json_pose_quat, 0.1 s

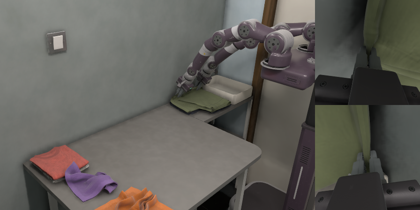R 649 8 837, 46 -2 -89, 89 3 46, 13. L 644 196 841, 47 -2 -88, -88 -2 -47, 8. Base. Camera -604 1633 1667, 64 -64 -43, -70 -71 2
{"right": {"position": [0.649, 0.008, 0.837], "rotation": [0.177, 0.678, 0.695, 0.159], "gripper": 0.013}, "left": {"position": [0.644, 0.196, 0.841], "rotation": [0.164, -0.690, 0.681, -0.181], "gripper": 0.008}, "base": [0.000, 0.000, 0.000]}

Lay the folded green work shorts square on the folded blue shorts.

{"right": {"position": [0.646, 0.008, 0.845], "rotation": [0.178, 0.678, 0.695, 0.160], "gripper": 0.022}, "left": {"position": [0.642, 0.195, 0.848], "rotation": [0.165, -0.693, 0.678, -0.181], "gripper": 0.026}}
